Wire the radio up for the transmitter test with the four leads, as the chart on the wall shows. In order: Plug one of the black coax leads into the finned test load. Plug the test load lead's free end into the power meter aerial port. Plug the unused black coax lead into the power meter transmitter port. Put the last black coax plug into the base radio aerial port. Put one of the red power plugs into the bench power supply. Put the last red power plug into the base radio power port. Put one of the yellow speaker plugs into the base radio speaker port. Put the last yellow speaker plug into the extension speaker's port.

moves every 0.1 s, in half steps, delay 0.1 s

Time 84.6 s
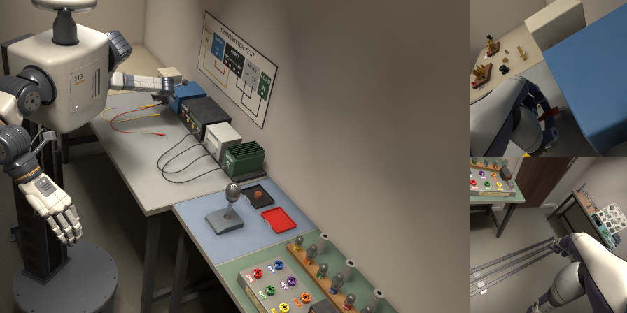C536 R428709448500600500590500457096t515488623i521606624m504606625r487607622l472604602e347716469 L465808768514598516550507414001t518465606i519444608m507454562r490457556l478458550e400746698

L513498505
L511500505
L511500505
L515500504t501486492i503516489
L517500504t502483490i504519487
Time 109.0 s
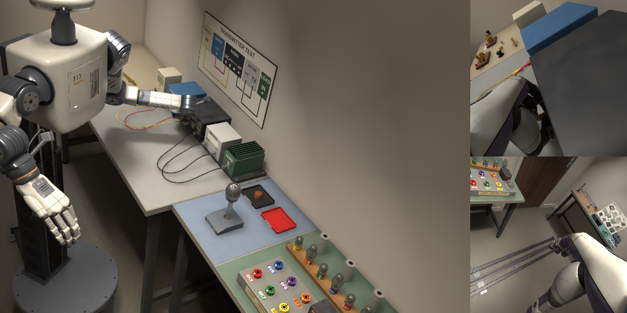C536 R427709447500600500590500457096t515488623i521606624m504606625r487607622l472604602e347716469 L492807732515598516548507413000t513463605i518444609m507455562r490457556l478458551e416755691

hold
hold
L513496507t507480486i507527480
L502498504t502492496i502511495
L498498502t500501500i500499500
L494500501t500503499i500497499
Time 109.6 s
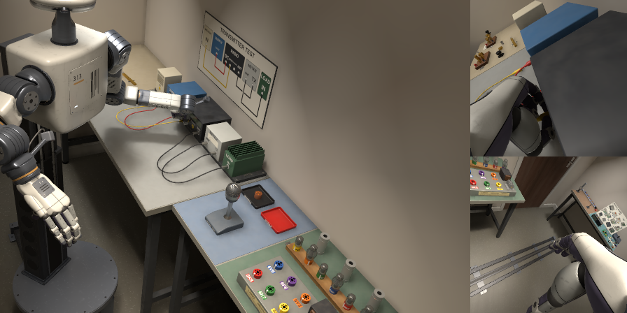C536 R427709448500600500590500457096t515488623i521606624m504606625r487607622l472604602e347716469 L492807732516597516548507412000t513464606i518444609m507455562r490457556l478458551e414755691

L489502495500498500500t500504499i500495499
L483504490500494500500t502507500i499492499m500501505r500502504l501501504
L480504486500494500500t503507501i499494499m500501506r500501503l501501503
L482504488500496500500t503502501m499500506r500502506l501502506
Li500500499m499500506r500500504l500500503
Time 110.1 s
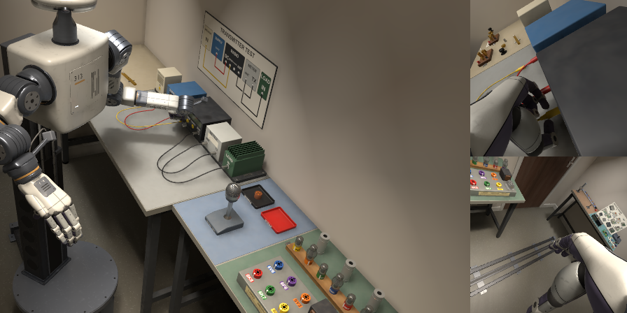C536 R428709448500600500590500457096t515488623i521606624m504606625r487607622l472604602e347716469 L489807730516597517551507414012t516473606i517435608m507456567r490458559l478460554e411756689

L498502496500498500500t501498500i500501500m500500506r500500504l500500503
Lt501499500m500500502r500500502l500500502
Lm500500502r500500502
hold
Lt500496500i500505500r500501502l501501501
Lt500496500
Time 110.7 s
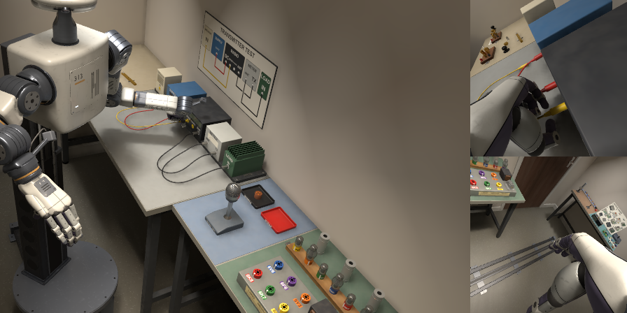C536 R428709448500600500590500457096t515488623i521606624m504606625r487607622l472604602e347716469 L488808729516597517552507415009t517470606i518436608m506457574r490459565l478460558e411756688

Lt500496500i500505500
Li500505500
Lt500498500i500505500
Lt500502500i501505500
Lt500503500i501505500
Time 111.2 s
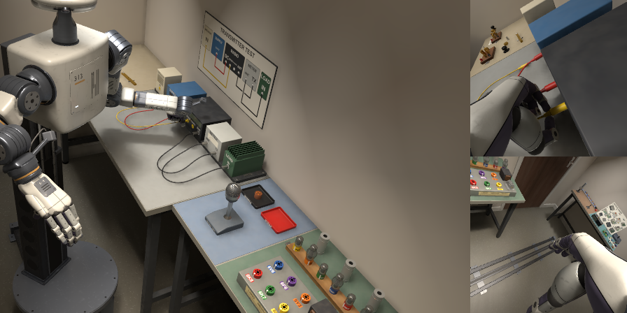C536 R428709448500600500590500457096t515488623i521606624m504606625r487607622l472604602e347716469 L488808729516597517552507415000t517465606i518444608m506457574r490460566l479461559e411756688

Lt501495497i501505496
Lt502483491i503514489m500500497r500500497l500499498
Lt503481489i504516487l501500497
Lt502486493i503513492m500500497r500500497l501500497
Lt502484491i503515490m500500497r500500497l501500497
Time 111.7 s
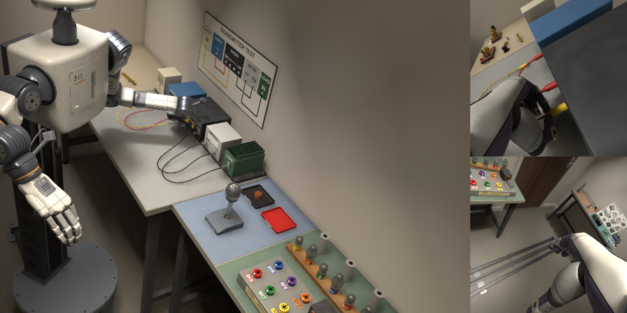C536 R428709448500600500590500457096t515488623i521606624m504606625r487607622l472604602e347716469 L488808729516597517552507415000t517463605i519447607m506456571r490460563l479461557e411756688

Lt503481489i504518488m500500497r500500497
Lt504478485i505521484m500500497r500500497l500500498
Lt504475483i505523481m500500497r500500497l500500498
Lt505473480i507525478m500500497l500499498
L504498502t505472478i507526476m500500497r500499498
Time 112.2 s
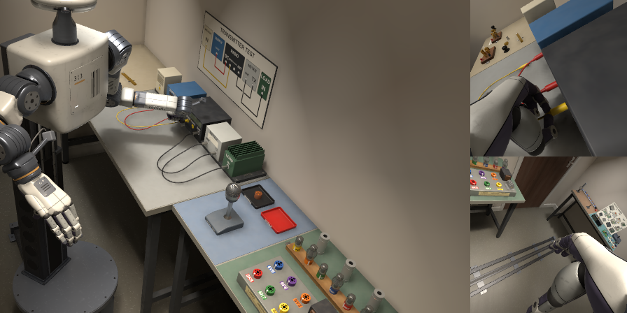C536 R428709448500600500590500457096t515488623i521606624m504606625r487607622l472604602e347716469 L488808729516597517552507415000t517462605i519447607m506456567r491460559l479461553e411756688

L508496503i507527476m500500497l500499499
L515494504t505472478m500499498r499499499l500499499
L519494506
L523494507
L527494509t506472477i507529474r500499499l500499499
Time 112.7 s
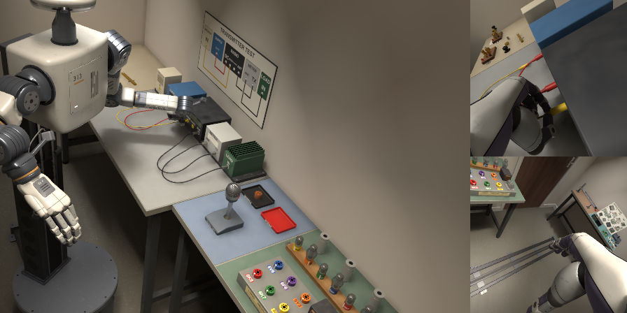C536 R427709448500600500590500457096t515488623i521606624m504606625r487607622l472604602e347716469 L488807729515597517552507415000t516460605i519445609m506455563r490459557l479459552e413756688

L529494511
L531494510
L534494512i508531473r500498499
hold
hold
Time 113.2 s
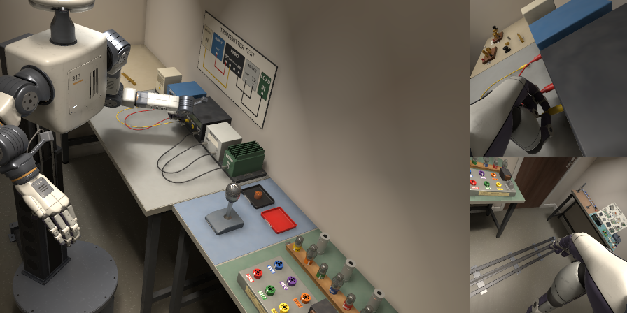C536 R426709447500600500590500457096t515488623i521606624m504606625r487607622l472604602e347716469 L489807729514598517553507415000t513458605i518443609m506455563r490457556l478458551e414756688

hold
L537496510
L542496511
L544496513
L540496515
L538492516
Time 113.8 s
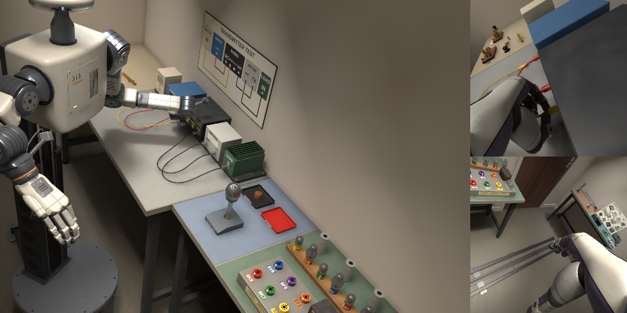C536 R426709447500600500590500457096t515488623i521606624m504606625r487607622l472604602e347716469 L490808729514597517553507416000t513458605i518443609m506455563r490457556l478458551e415757688

L538490518
L538490516
L540488513
hold
L538490516e518492516
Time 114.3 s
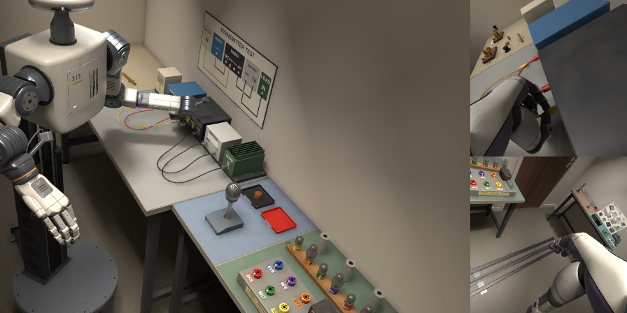C536 R426709447500600500590500457096t515488623i521606624m504606625r487607622l472604602e347716469 L490807729514598517553507416000t513458605i518442609m506455563r490457556l478458551e416757688

L538492516
hold
hold
L525492511
L511492509
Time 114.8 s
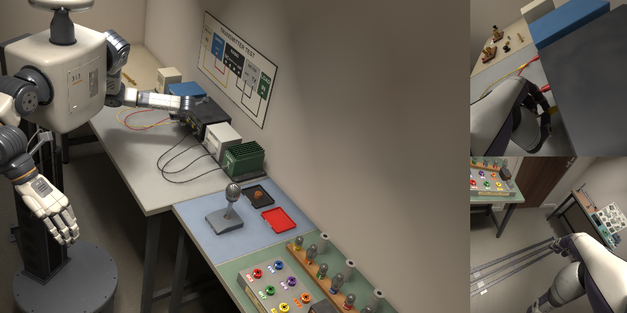C536 R426709447500600500590500457096t515488623i521606624m504606625r487607622l472604602e347716469 L490807729515597517553507416000t514458605i518443609m506455563r490457556l478458551e415756689

L501494506
L495494505
L494494503
hold
hold
Lt506477480i507529476r500501501l500500501
